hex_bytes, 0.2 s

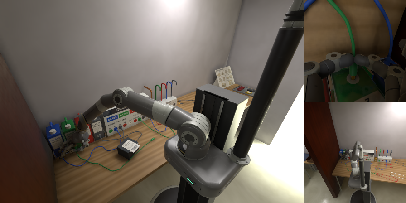R -573 801 708, -38 90 -20, -72 -43 -55, 0, tips 0 -14 159, 30 94 176, 0 8 162, -30 94 176. Base. Camera 841, -1 48 88, 100 1 0

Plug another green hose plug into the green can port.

7F180B7CD7FC7BE7BBFFF800800800800800800800800800800800800800800800
